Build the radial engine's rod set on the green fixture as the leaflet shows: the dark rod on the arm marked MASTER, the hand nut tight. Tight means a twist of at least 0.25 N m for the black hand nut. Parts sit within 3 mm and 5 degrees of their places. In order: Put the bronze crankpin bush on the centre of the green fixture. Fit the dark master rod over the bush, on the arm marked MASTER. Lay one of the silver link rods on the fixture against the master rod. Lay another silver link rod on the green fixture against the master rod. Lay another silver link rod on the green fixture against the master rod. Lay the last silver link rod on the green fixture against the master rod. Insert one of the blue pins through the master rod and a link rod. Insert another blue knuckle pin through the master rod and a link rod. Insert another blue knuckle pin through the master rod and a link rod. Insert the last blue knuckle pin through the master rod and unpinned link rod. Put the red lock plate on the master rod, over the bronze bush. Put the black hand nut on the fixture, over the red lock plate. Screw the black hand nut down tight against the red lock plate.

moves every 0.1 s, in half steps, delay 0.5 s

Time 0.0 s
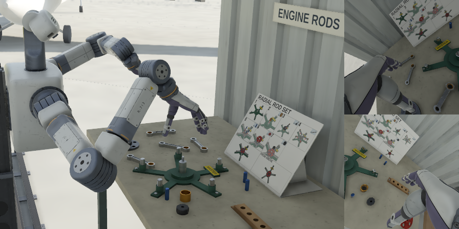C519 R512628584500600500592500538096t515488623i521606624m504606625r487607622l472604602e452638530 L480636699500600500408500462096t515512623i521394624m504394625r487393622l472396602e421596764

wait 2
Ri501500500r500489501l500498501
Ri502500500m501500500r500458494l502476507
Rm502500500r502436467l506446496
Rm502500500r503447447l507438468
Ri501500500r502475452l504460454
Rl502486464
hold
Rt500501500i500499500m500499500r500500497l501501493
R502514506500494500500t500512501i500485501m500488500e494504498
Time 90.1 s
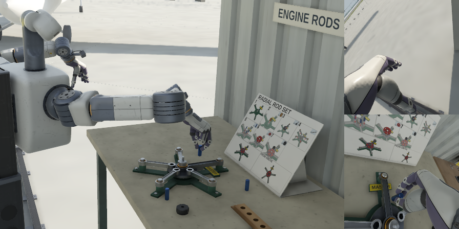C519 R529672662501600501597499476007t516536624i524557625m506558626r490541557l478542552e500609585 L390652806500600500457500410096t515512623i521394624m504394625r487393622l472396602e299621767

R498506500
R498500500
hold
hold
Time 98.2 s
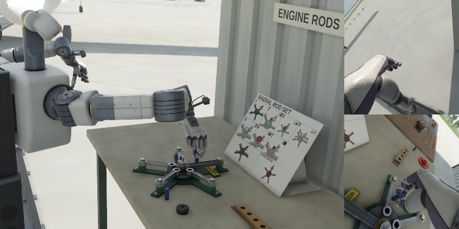C519 R525672643501600500548500412007t515536624i524557625m506557625r490542556l478541551e500609585 L390652806500600500457500410096t515512623i521394624m504394625r487393622l472396602e299621767

hold
R500500500r499501499l500501499
hold
hold
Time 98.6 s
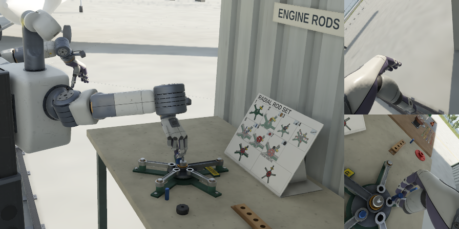C519 R510676646501600500548500412007t515536624i524557625m506557625r490542556l478541551e501605590 L390653806500600500457500410096t515512623i521394624m504394625r487393622l472396602e299621767

R500504502498500500500
R498508504496500498500
R496512504494500496500
R496514504
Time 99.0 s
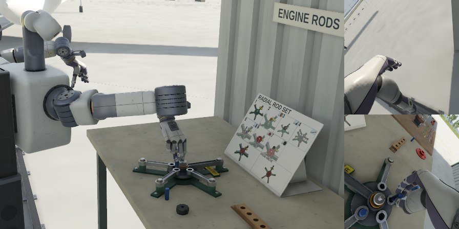C519 R509678646500600500548500412007t515536624i524557625m506557625r490542556l478541551e502606591 L390652806500600500457500410096t515512623i521394624m504394625r487393622l472396602e299621767

R498518502
R500520500
R500520500
R500518500
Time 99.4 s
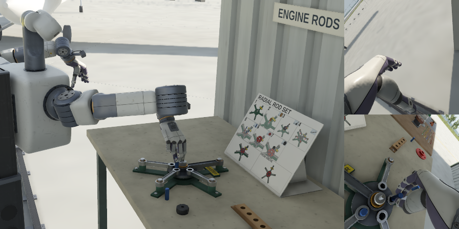C519 R509679647501600499548498412007t515536624i524557625m506557625r489543555l478542551e502607592 L390652806500600500457500410096t515512623i521394624m504394625r487393622l472396602e299621767

R500520500
R500518500
R500512500
hold
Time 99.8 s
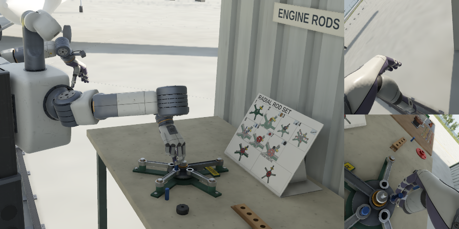C519 R509683647502600497548497412007t515536624i524557625m506557625r489543555l478542551e503608595 L390652806500600500457500410096t515512623i521394624m504394625r487393622l472396602e299621767

hold
R500500500
hold
Rt500505499i499497499m500498499
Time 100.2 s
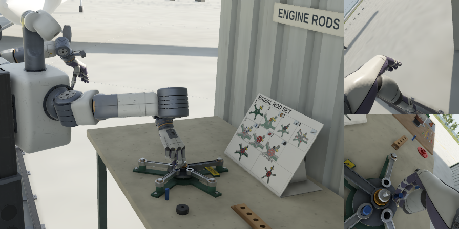C519 R509686647502600497548497412007t515536624i524557625m506557625r489543555l478542551e503609595 L390652806500600500457500410096t515512623i521394624m504394625r487393622l472396602e299621767

Rt500499500i500499500m500499500
R500498500t500498500i500502500m500502500
Rt500496500i500504500m500504500
Rt500493500i500509500m500510500r500499502l500499501
Rt500493500i500509500m500510500r500498506l501498505
Rt500495500i500506500m500507500r500499505l500499504
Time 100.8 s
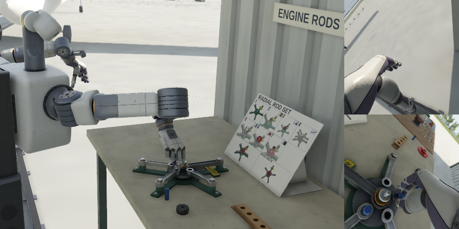C519 R509686647502600497548497412007t515535624i524557625m506557625r489543555l478542551e503610596 L390652806500600500457500410096t515512623i521394624m504394625r487393622l472396602e299621767

Rr501498505l501498504
Rr500499505l501499504
R500496500r500499505l501499504
R502474496r500501503
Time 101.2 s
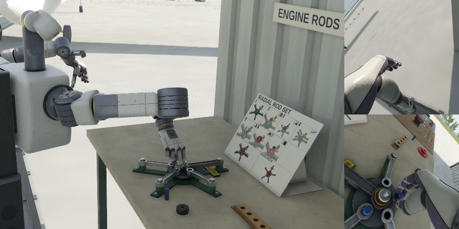C519 R509686647502600497548497412019t515530624i524563625m506563625r490542556l478541551e503610595 L390652806500600500457500410096t515512623i521394624m504394625r487393622l472396602e299621767

R509450486500502500500t500499500i499501500r500500502l500500502
R526444459r500500501
R544456428500504500500
R557478403500506500500e465508396
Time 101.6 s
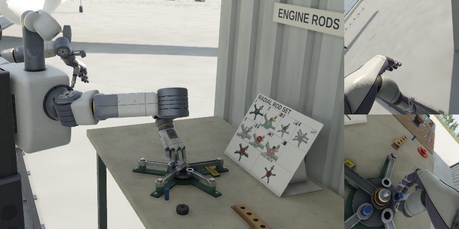C519 R509686647502600497548497412026t515526624i524567625m506568625r490540562l478539556e503610595 L390652806500600500457500410096t515512623i521394624m504394625r487393622l472396602e299621767

R562492395500506500500
R564500395500506500500
R564500397500506500500
R564500395500506500500
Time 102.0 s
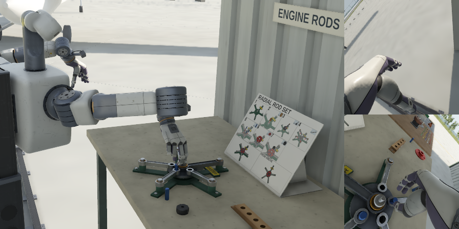C519 R511679644502600497547497412028t515526624i524568625m506568625r490540566l478539559e502607590 L390653806500600500457500410096t515512623i521394624m504394625r487393622l472396602e299621767

R564500393500506500500
R564500395500506500500
R564500395500506498500
R564500397500506498500
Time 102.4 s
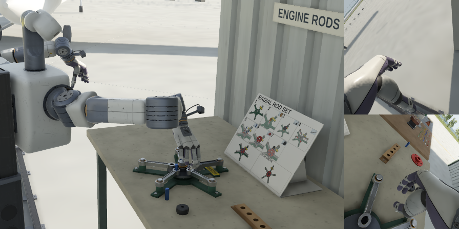C519 R522676625501600498544497410028t515525624i523568625m506568625r490540566l478539560e494611571 L390652806500600500457500410096t515512623i521394624m504394625r487393622l472396602e298621767

R564498397
R564498397500506500500
R564500397500506500500
R564500395500506498500
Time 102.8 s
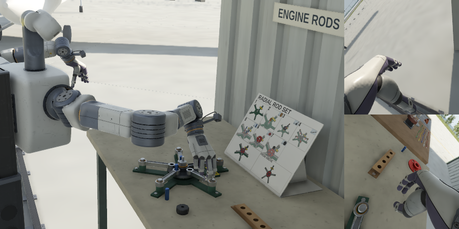C519 R534676605500600498540498409028t515525624i523568625m506568625r490540566l478539560e485618557 L390652806500600500457500410096t515512623i521394624m504394625r487393622l472396602e298621767

R564500395500506498500
R564498397500506498500
R566498397500506498500
R566500397500504498500
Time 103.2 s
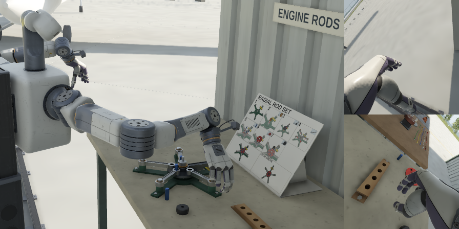C519 R546676585500600499537499407028t515525624i523568625m506568625r490540566l478539560e478623550 L390652806500600500457500410096t515512623i521394624m504394625r487393622l472396602e298621767

R565500399500506498500
R563510401500506500500
R561520409
R544538434498504498500
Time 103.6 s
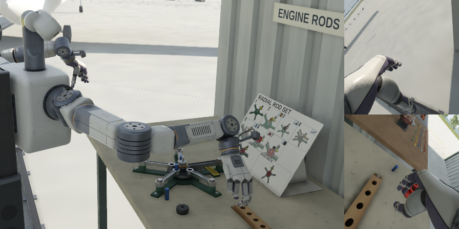C519 R560676562500600499533500406028t515525624i523568625m506568625r490540566l478539560e477623548 L390652806500600500457500410096t515512623i521394624m504394625r487393622l472396602e298621767

R526548465
R511538491
R506518498
hold
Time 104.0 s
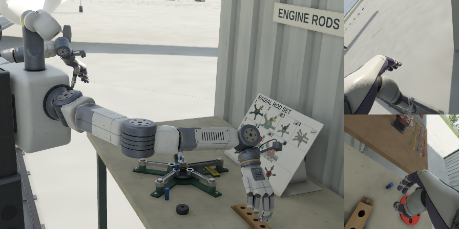C519 R570676544499600500530500405028t515525624i523568625m506568625r490540566l478539560e481622552 L390652806500600500457500410096t515512623i521394624m504394625r487393622l472396602e298621767

hold
hold
R502516504502500500500
R502532506
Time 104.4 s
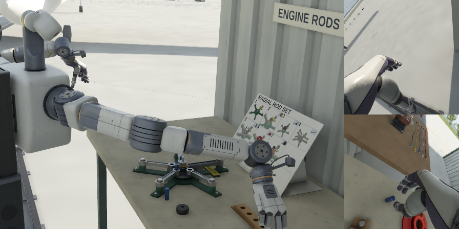C519 R576684534500600499528500404028t515525624i523568625m506568625r490540566l478539560e486621558 L390652806500600500457500410096t515512623i521394624m504394625r487393622l472396602e298621767

R502540504
R500536502t500504500i500496500m501496500
R500524500
R500512502m500496500
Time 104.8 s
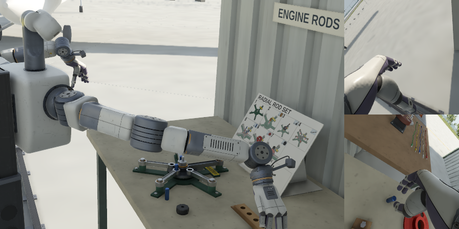C519 R576685535500600499528499404028t515525624i523568625m506568625r490540566l478539560e486621558 L390652806500600500457500410096t515512623i521394624m504394625r487393622l472396602e299621767

R500504500t500503500i500496500m500496500
Rt500503500i500496500m500496500
R500500500m500496500
Rt500503500i500496500m500496500
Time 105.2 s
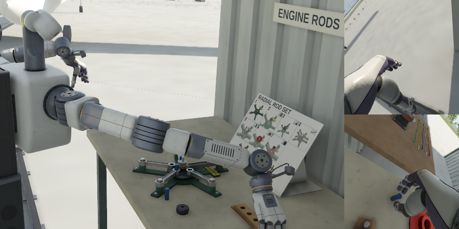C519 R576692535500600500528500404025t515527624i523567625m506566625r490540566l478539560e488622560 L390652806500600500457500410096t515512623i521394624m504394625r487393622l472396602e299621767

Rt500503500i500496500m500496500
Rt500503500i500496500m500495500
Rt500498500i500496500m500495500
Ri500495500m500501500
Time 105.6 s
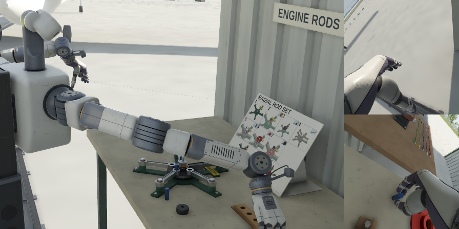C519 R576693535500600500528500404016t515531624i523562625m506561625r490540566l478539560e488623560 L390652806500600500457500410096t515512623i521394624m504394625r487393622l472396602e299621767

Rt500504499i500499499m500499499
R500486500t501511498i500499499m500498499r500500498l501501498
R498460502m500496498r500500497
R491436518502504500500t501507498m499497498l501500497
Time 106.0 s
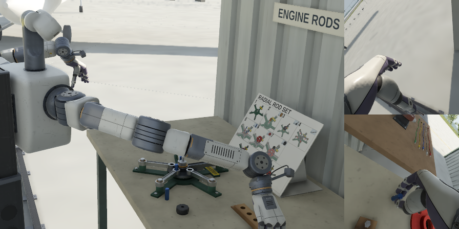C519 R576693535500600500528500404010t515533624i523558625m506557626r490540566l478539560e488623560 L390652806500600500457500410096t515512623i521394624m504394625r487393622l472396602e299621767

R478424543500508500500i499497499m499496498r500500497l500500498
R464434572500514500500t500507498i499496499m499495498r500500497l500500498
R455456594500520502500t501508498i499495498l500500498
R448478605500522502500t501509497m500495498r500500497l501501498
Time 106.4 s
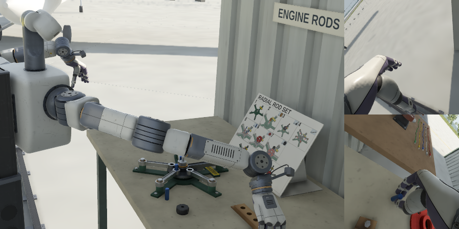C519 R577691535500600500528500404008t515534624i524557625m507557625r490540565l479539559e488623560 L390652806500600500457500410096t515512623i521394624m504394625r487393622l472396602e298621767

R448490609500524502500l501501498
R446492609500524502500t501510497i499495498m500495498r500501497l500501498
R446492609502524502500r500501497l500500498e515488521
R444492609502524502500e517484523
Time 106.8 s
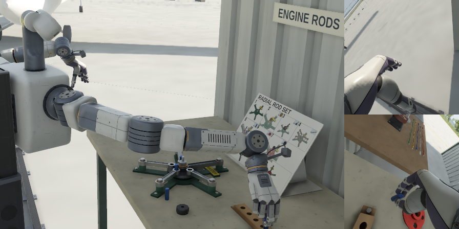C519 R572678545501600500522500402008t515534624i524557625m506556625r490540562l479540556e484621555 L390652806500600500457500410096t515512623i521394624m504394625r487393622l472396602e299621767

R444492611502524502500t500510497r500501498l500501498
R446494609500524502500
R446494611500522502500
R446494611502522502500r499502499
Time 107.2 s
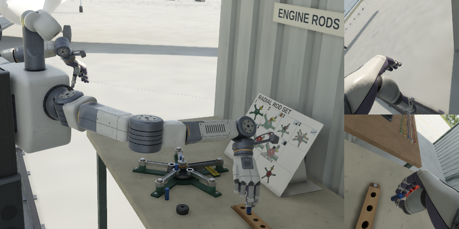C519 R562675565500600500506500400007t515535624i524557625m506556625r490540559l479541553e484620556 L390652806500600500457500410096t515512623i521394624m504394625r487393622l472396602e299621767

R444492611502524502500e531472552
R444492611502524502500e531456560
R444490611500524502500e531452566
R446492609500524502500e528464568
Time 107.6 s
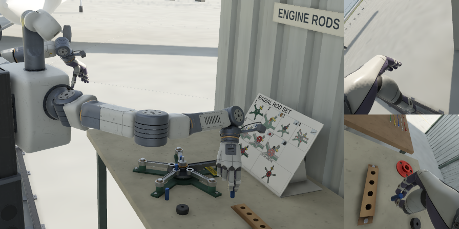C519 R552674586501600500491500400007t515535624i524557625m506556625r490541556l478542551e488618560 L390652806500600500457500410096t515512623i521394624m504394625r487393622l472396602e299621767

R446492609502524502500e528472572
R446494607502524502500
R444492609502524502500
R444500609500524502500
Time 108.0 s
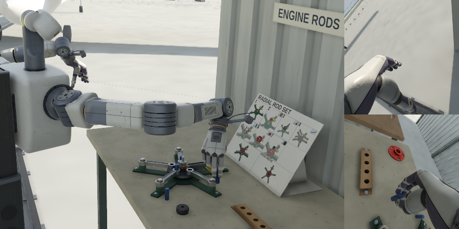C519 R542672607501600501476501403007t515535624i524557625m506556625r490543556l478542551e494613569 L390652806500600500457500410096t515512623i521394624m504394625r487393622l472396602e299621767

R446512607502524502500
R457530586502520502500
R475548553502512502500
R489548521e507510526
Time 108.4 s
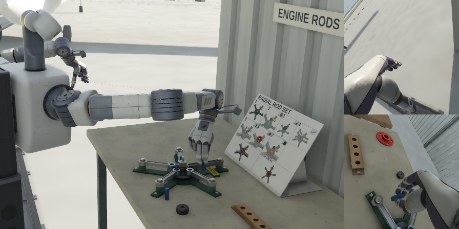C519 R532670628501600501462501408007t515535624i524557625m506556625r490543556l478542551e499607582 L390652806500600500457500410096t515512623i521394624m504394625r487393622l472396602e299621767

R496530506e503506512
hold
hold
hold
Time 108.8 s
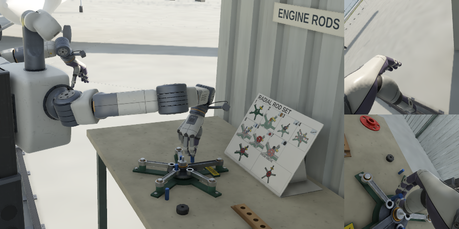C519 R523673646501600501449501414007t515535624i524557625m506556625r490543556l478542551e503607596 L390653806500600500457500410096t515512623i521394624m504394625r487393622l472396602e299621767

R502502500498500502500
R502504500498500506500
R502506500496500508500
R502508502496500508500
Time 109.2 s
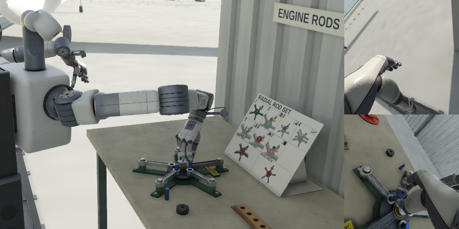C519 R522678648500600501448501414007t515535624i524557625m506556625r490543556l478542551e504608599 L390652806500600500457500410096t515512623i521394624m504394625r487393622l472396602e299621767

R502514500
R500520500
R500522500
R500522502
